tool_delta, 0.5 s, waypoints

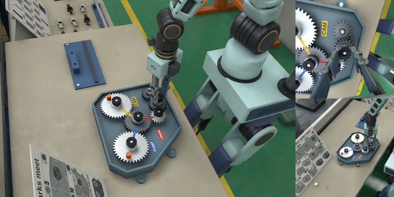R 90 726 652, 0 100 1, 71 0 70, 33. Base. Camera 828, 5 75 65, 100 -7 0

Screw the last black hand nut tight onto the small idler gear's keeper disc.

R500500500500500500485
